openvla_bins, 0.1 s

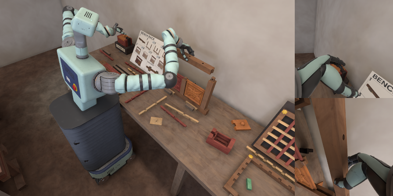R 268 -255 1136, 43 88 20, 75 -47 47, 30, tips 14 18 104, 21 61 105, 6 61 105. L -205 -564 1514, 78 7 62, 43 65 -63, 70, tips 13 2 104, 20 -80 105, 6 -80 105. Base. Camera 1001, 0 -69 -72

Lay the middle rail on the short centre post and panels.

128 130 129 130 127 129 49 128 128 128 128 128 128 128 128 128 128 128 128 128 128 128 220 128 128 128 128 128 128 128 128 128 128 128 128
